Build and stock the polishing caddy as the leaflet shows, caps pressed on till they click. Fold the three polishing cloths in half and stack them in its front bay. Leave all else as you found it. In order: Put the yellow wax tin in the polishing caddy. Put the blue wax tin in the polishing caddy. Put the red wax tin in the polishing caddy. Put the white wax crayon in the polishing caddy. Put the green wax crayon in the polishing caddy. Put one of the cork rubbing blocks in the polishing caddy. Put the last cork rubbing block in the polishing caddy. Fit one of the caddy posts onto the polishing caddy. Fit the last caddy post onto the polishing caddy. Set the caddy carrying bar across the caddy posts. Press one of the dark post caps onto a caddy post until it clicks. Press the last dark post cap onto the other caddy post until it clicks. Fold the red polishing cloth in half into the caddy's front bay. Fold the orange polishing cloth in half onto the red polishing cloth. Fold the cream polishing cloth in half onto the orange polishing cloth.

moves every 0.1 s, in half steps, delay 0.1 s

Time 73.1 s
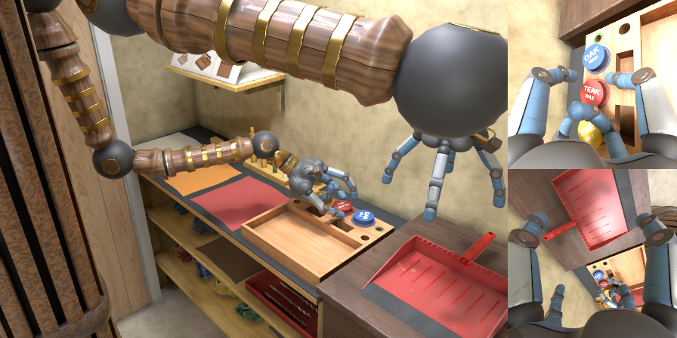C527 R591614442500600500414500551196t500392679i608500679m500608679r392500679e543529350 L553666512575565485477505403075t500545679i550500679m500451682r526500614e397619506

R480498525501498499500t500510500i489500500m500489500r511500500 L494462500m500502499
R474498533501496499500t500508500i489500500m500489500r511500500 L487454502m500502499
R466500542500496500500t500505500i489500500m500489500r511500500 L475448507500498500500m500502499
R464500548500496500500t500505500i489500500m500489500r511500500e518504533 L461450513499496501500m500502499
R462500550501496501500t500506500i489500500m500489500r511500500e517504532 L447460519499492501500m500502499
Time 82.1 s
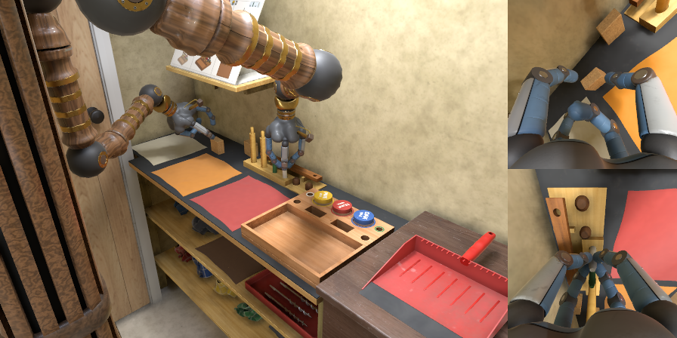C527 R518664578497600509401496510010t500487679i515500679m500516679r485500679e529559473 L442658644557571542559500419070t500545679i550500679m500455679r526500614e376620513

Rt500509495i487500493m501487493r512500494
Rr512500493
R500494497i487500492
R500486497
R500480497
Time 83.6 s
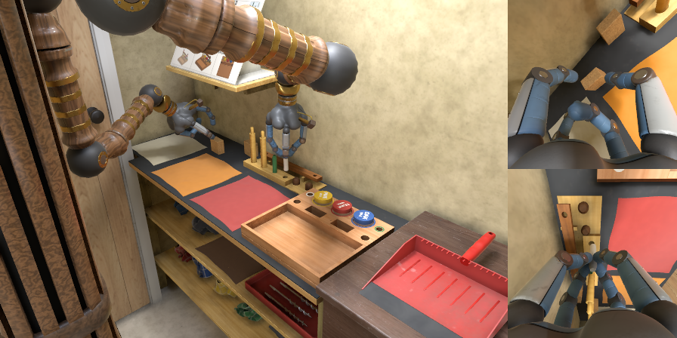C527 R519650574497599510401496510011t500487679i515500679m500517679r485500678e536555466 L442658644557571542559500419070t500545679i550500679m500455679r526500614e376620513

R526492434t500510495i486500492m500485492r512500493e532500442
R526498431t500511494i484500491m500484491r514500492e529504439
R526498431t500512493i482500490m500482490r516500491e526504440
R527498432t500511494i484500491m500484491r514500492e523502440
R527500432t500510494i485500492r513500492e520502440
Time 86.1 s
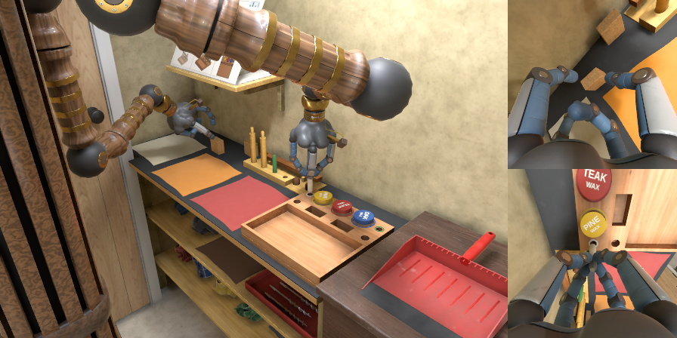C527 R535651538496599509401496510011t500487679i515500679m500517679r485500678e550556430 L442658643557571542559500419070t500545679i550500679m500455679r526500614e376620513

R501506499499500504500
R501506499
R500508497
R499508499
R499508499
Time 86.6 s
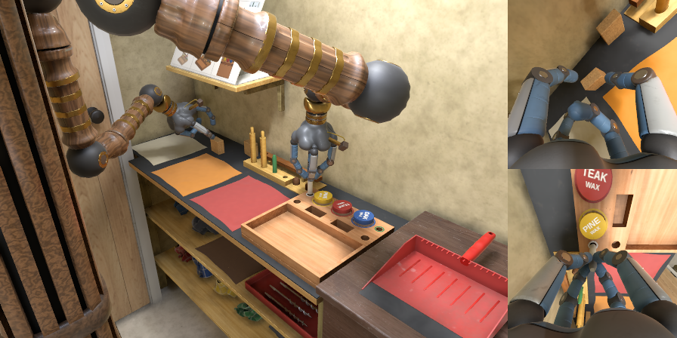C527 R535654538494599509401494510011t500487679i515500679m500517679r485500678e550557431 L442658643557571542559500419070t500545679i550500679m500455679r526500614e376620513

R499510499
R499510499
R499508499
R499508499
R500510497
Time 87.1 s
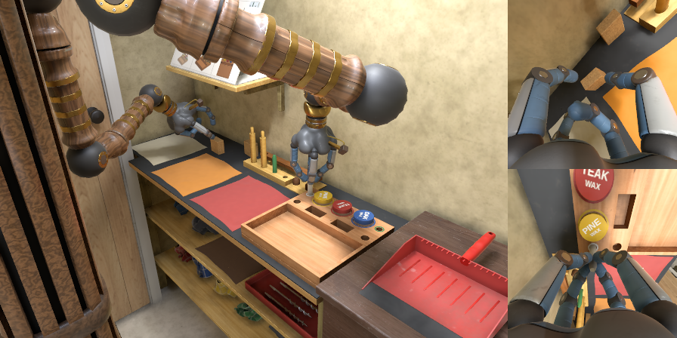C527 R535656538494599509401494510011t500487679i515500679m500517679r485500678e549559431 L442658643557571542559500419070t500545679i550500679m500455679r526500614e376620513

R500510497
R499508499
R499508499
R500508497
R500508497
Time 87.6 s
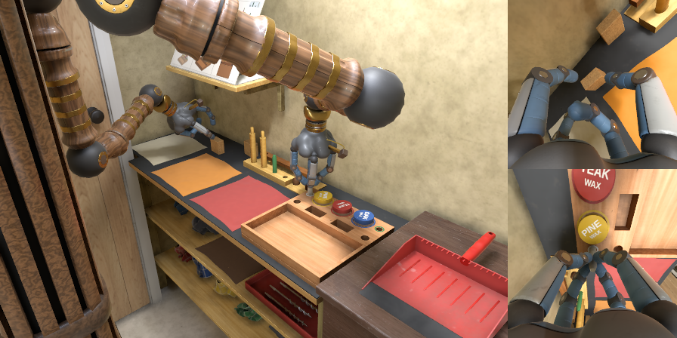C527 R535659538494599509401494510011t500487679i515500679m500517679r485500678e548560432 L442658643557571542559500419070t500545679i550500679m500455679r526500614e376620513

R499510499
R499510499
R499508499
Rt500510494i485500492m501484490r513500493
R499498499t500511494i484500491m501482489r515500492
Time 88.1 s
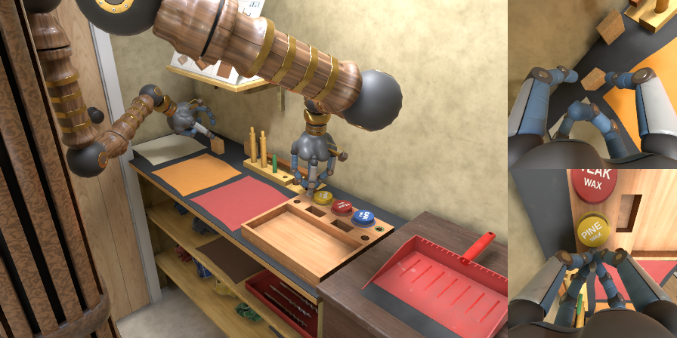C527 R535662538495599509401494510010t500487679i515500679m500517679r485500678e547561432 L442658643557571542559500419070t500545679i550500679m500455679r526500614e376620513

Rt500512493i483500490m501481489r515500491
hold
hold
hold
hold
Rt500510495i485500492m500484491r513500493
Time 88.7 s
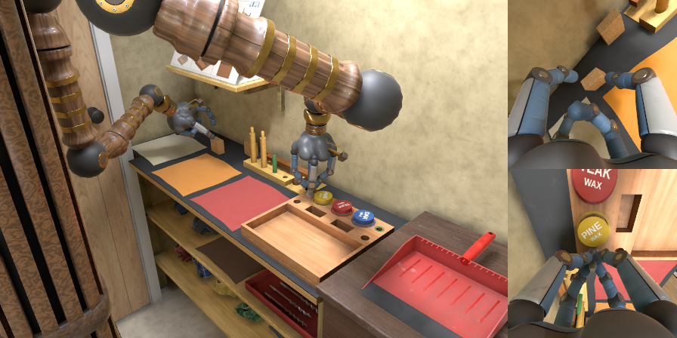C527 R535662538495599509401494510010t500487679i515500679m500516679r485500678e547561432 L442658643557571542559500419070t500545679i550500679m500455679r526500614e376620513

R498500496t500504498i494500497m500493496r505500497
Rt500499500i501500500m500501500r499500500
Rt500499500m500501500r499500500
R499500499t500498500i502500500m500501500r499500500
Rt500498500i502500500m500502500r498500500
Rt500495500i505500500m500504500r496500500
Rt500491500i508500500m500509500r491500500
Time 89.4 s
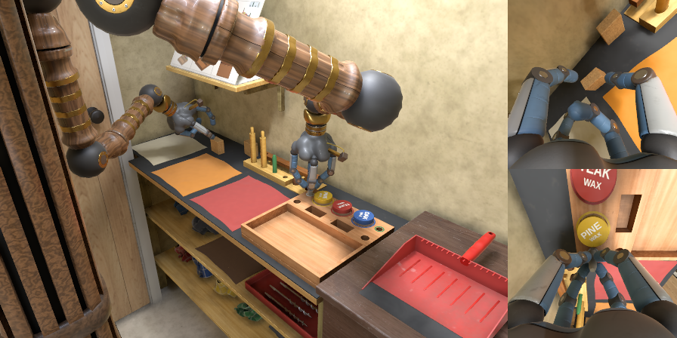C527 R535662538495599509401494510016t500484679i518500679m500519679r482500679e547561432 L442658643557571542559500419070t500545679i550500679m500455679r526500614e376620513

Rm500506500r493500500
Ri504500500m500503500r496500500
hold
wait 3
R500490497
R500478497
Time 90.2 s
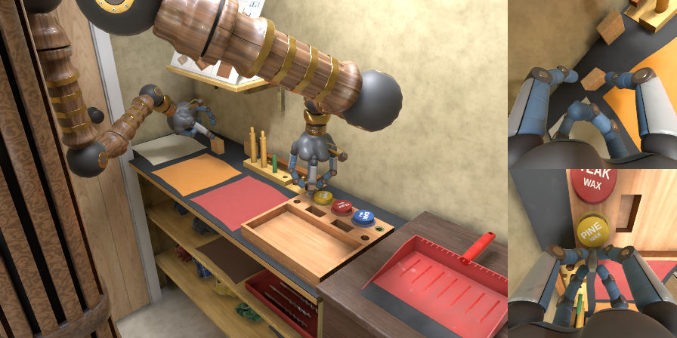C527 R535662538495599509401494510030t500475679i524500679m500525679r475500679e547561432 L442658643557571542559500419070t500545679i550500679m500455679r526500614e376620513

R499468499
R497460500
R495454506
R492456514
R484468532
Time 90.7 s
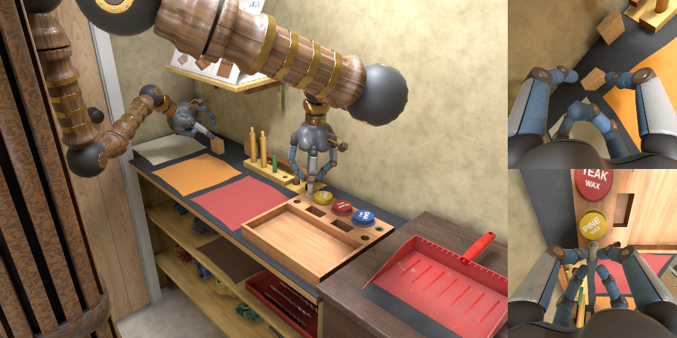C527 R535653538495599509401494510030t500475679i524500679m500525679r475500679e549558431 L442658643557571542559500419070t500545679i550500679m500455679r526500614e376620513

R479480546e493488548
R475490550503498500500e489492553
R475492550
R472494551
R473494549501500499500
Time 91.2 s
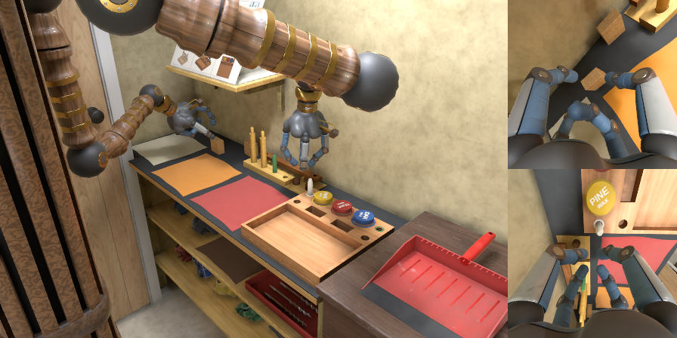C527 R530648550494599510401494509030t500475679i524500679m500525679r475500679e547555442 L442658644557571542559500419070t500545679i550500679m500455679r526500614e376620513

R473494549504500498500
R474496552
R472500551e477496555
R472498548e475494553
R472498548503500500500e473498549
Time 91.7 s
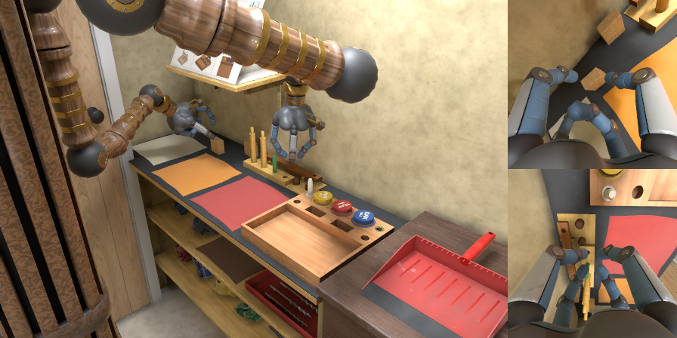C527 R522647565495599511401494509030t500475679i524500679m500525679r475500679e542555456 L442658643557571542559500419070t500545679i550500679m500455679r526500614e376620513

R471502549504500501500e471502546
R472504548e469502548
R472504548504500501500e466502548
R472506548e464502548
R470512544e461504545
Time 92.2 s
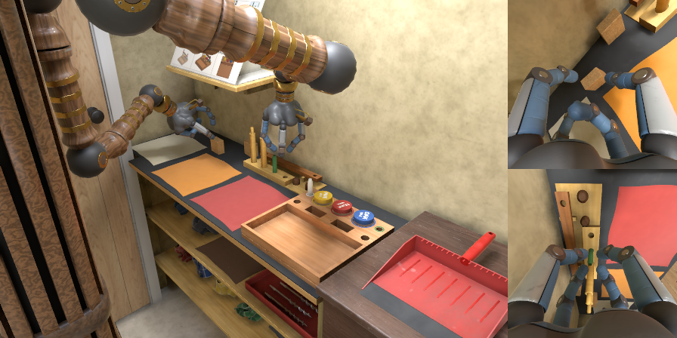C527 R515648579494599513401493509030t500475679i524500679m500525679r475500679e534555469 L442658643557571542559500419070t500545679i550500679m500455679r526500614e376620513

R474524533503500500500e463510537
R481536523
R490542510
R496542502
R500534497
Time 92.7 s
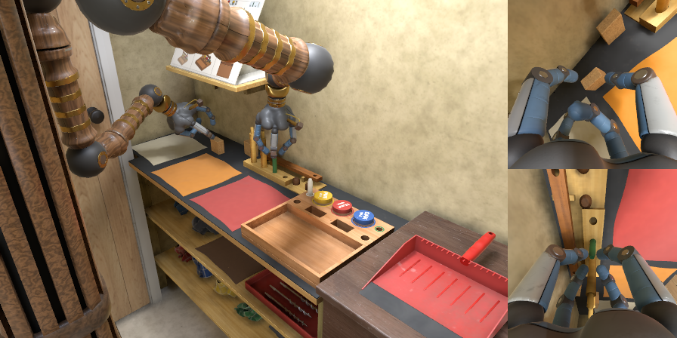C527 R509656589493599513401492508030t500475679i524500679m500525679r475500679e524558479 L442658644557571542559500419070t500545679i550500679m500455679r526500614e376620513

R500526497
R500518497
R498512496
hold
hold
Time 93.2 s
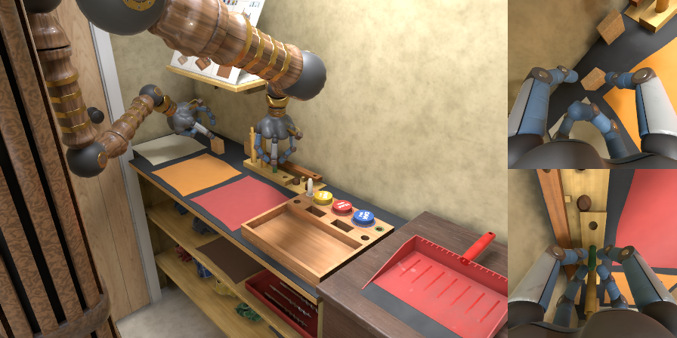C527 R509664589493599514401492508030t500475679i524500679m500525679r475500679e521561479 L442658643557571542559500419070t500545679i550500679m500455679r526500614e376620513

hold
hold
Rt500506499i494500499m500495500r504500500
hold
Rt500506500i494500500m500495500r504500500
Rt500505500i495500500m500494500r505500500
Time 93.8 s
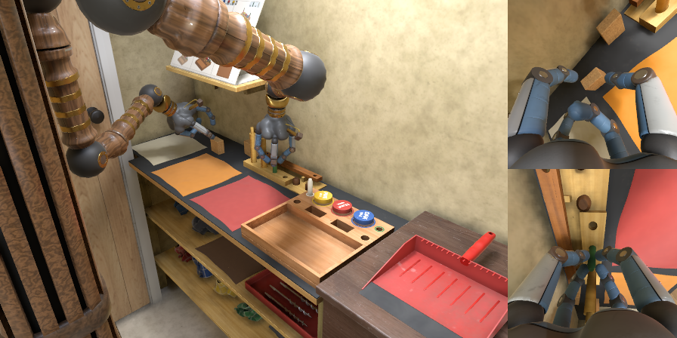C527 R509664589493599514401492508022t500480679i520500679m500521679r478500679e521561479 L442658643557571542559500419070t500545679i550500679m500455679r526500614e376620513

Rt500504500i495500500m500495500r505500500
Rt500505500i494500500m500494500r505500500
Rt500505500i495500500m500494500r505500500
Rt500501499i498500499m500497498r502500499
Rt500505496i492500494m500491494r508500495
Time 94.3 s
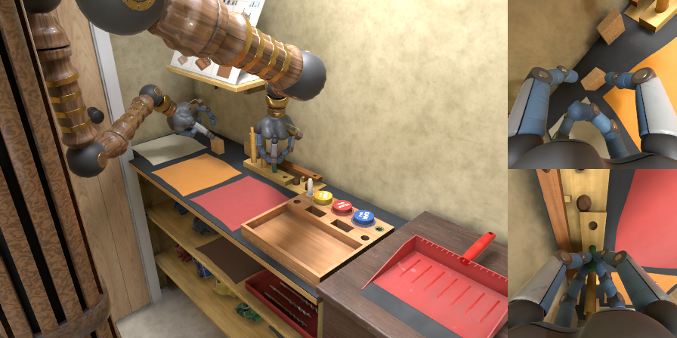C527 R509664589493599514401492508012t500485680i515500680m500517681r483500680e521561479 L442658643557571542559500419070t500545679i550500679m500455679r526500614e376620513

Rt500510493i485500490m500484490r515500491
Rt500513493i482500489m500481489r518500490
Rt500512493r517500490
Rt500510494i485500491m500485491r514500492
Rt500508496i488500494m500488494r511500494
Rm500488493
hold
Ri488500493
R500494497
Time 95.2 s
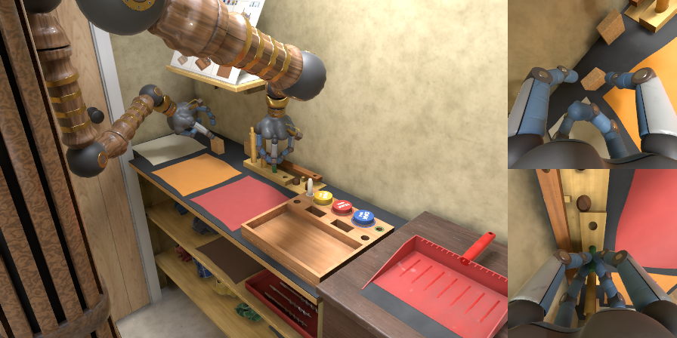C527 R509664588494599514401492508011t500485679i515500679m500516679r484500678e521561479 L442658643557571542559500419070t500545679i550500679m500455679r526500614e376620513

R500484497
R500478497
R500476497
R500476497
R500476497e507486504
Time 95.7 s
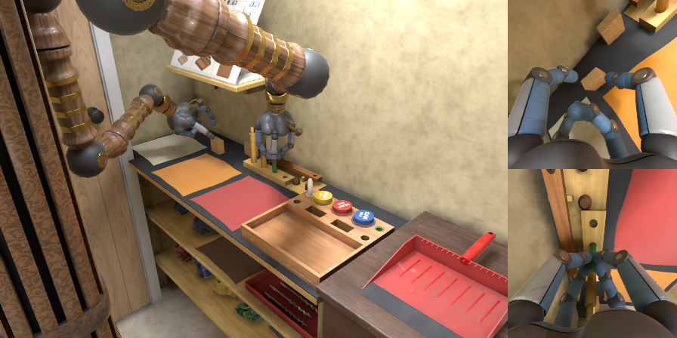C527 R509660589494599514401492508011t500485679i515500679m500516679r484500678e523560479 L442658643557571542559500419070t500545679i550500679m500455679r526500614e376620513

R501478493e510486498
R505476486
R513470474
R518464463
R524458451t500509495i487500493m500487493r512500493
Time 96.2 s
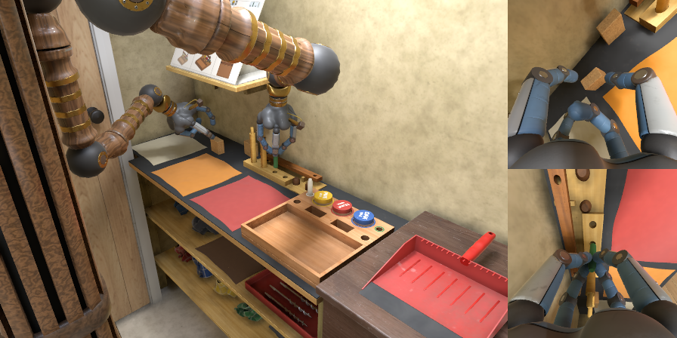C527 R511653585494599514401493509011t500485679i515500679m500515679r484500678e528557475 L442658644557571542559500419070t500545679i550500679m500455679r526500614e376620513

R532454439t500510494i485500492m500485492r514500492e548486446
R538456429499502501500t500511493i484500490m500484491r515500491e550484437
R541462426t500512493i483500490m500483490r516500491e546488433
R543468425499504501500e540492431
R543472425499506501500e536494429
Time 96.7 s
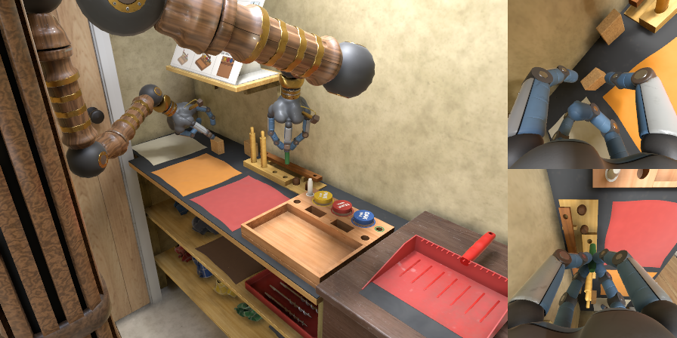C527 R521642568494599515401493510010t500486678i514500678m500515679r484500678e541554458 L442658643557571542559500419070t500545679i550500679m500455679r526500614e376620513

R544476423499508501500e533494427
R547478423499508501500e529494428
R547480423499510501500e526494425
R547484423499510501500
R547490423499510501500
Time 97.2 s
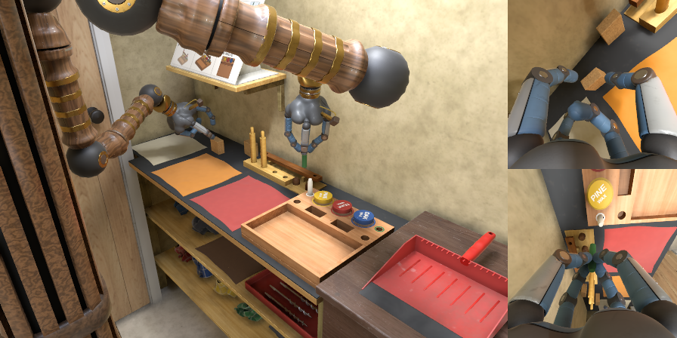C527 R533636548495599516402492518010t500486678i514500678m500515679r484500678e551552436 L442658643557571542559500419070t500545679i550500679m500455679r526500614e376620513

R548494425497510500500
R548498425497510500500t500510495i486500492m501485492r513500493e510496430
R550500423500510500500t500509495i487500493m501487493r512500494e509494429
R550504423500512500500t500508495i488500493m501488493r511500494
R548506425500512500500
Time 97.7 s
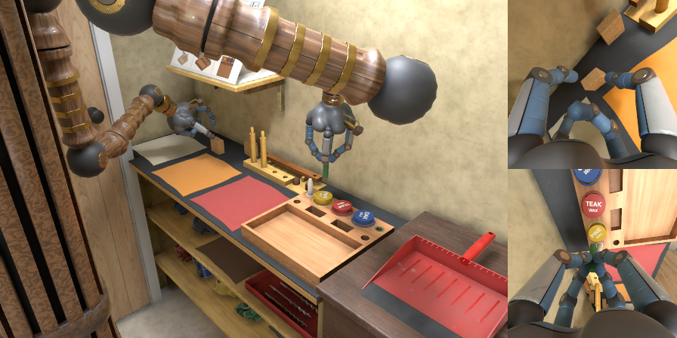C527 R547635527496599516404492528011t500485679i514500679m500516679r484500678e554552414 L442658643557571542559500419070t500545679i550500679m500455679r526500614e376620513

R548508427499514501500
R548508427497514500500
R548512427499512499500e494498439
R548514427500512500500e492496441
R550518426500512500500
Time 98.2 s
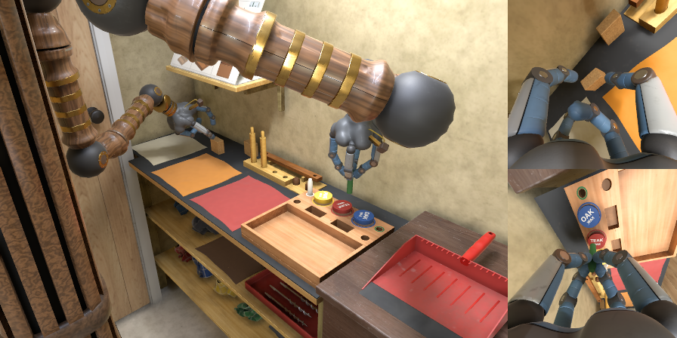C527 R561638507498599516408492539011t500485678i515500679m500516679r484500678e552553395 L442658643557571542559500419070t500545679i550500679m500455679r526500614e376620513

R550520429499510499500
R546526439499506499500
R538530450
R528534464
R519534477
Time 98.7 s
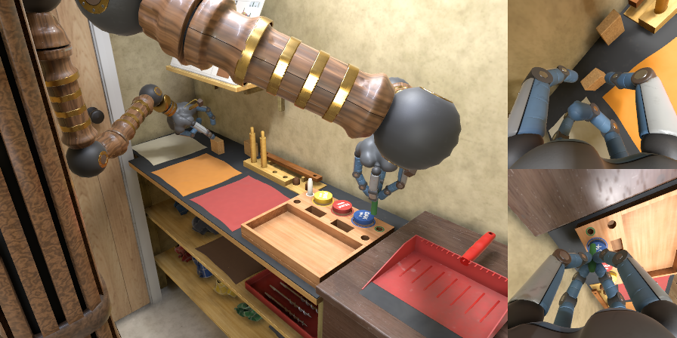C527 R573646490499599516411492545011t500485678i515500679m500516679r484500678e549554381 L442657643557571542559500419070t500545679i550500679m500455679r526500614e376620513

R509530487
R505520491e500504506
R504510496
R501502499
hold
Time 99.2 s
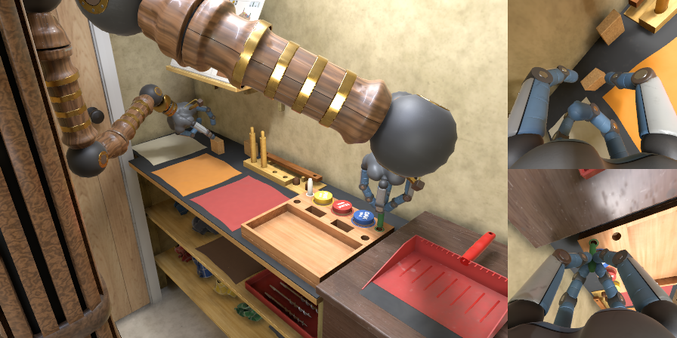C527 R576652487499599516411492545011t500485678i515500679m500516679r484500678e547556379 L442658643557571542559500419070t500545679i550500679m500455679r526500614e376620513

hold
Rm500489494
hold
R496498502
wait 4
R497500497
R498502496500502503500
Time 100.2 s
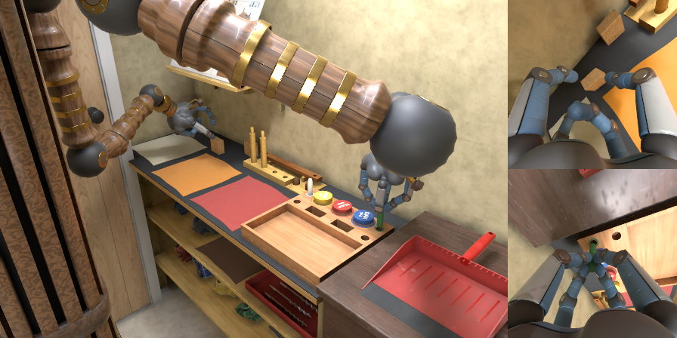C527 R576652488499599515411492545011t500485678i515500678m500516679r484500678e547557380 L442658643557571542559500419070t500545679i550500679m500455679r526500614e376620513

R498502496
R497502497
R497506500
R497508500
R499510499
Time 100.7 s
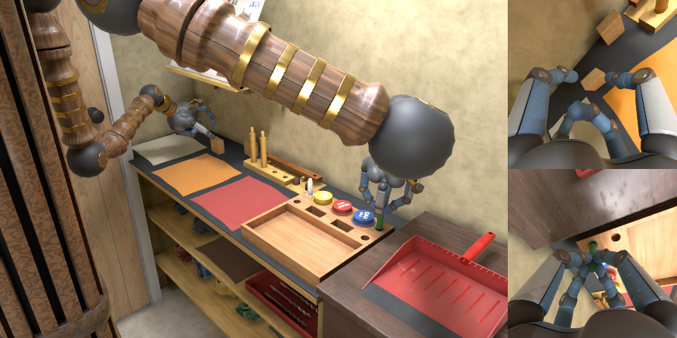C527 R576654487498599516412491546011t500485678i515500678m500516679r484500678e547557380 L442658643557571542559500419070t500545679i550500679m500455679r526500614e376620513

R499510499
R497508500
R497508500
R497508500
R497510500
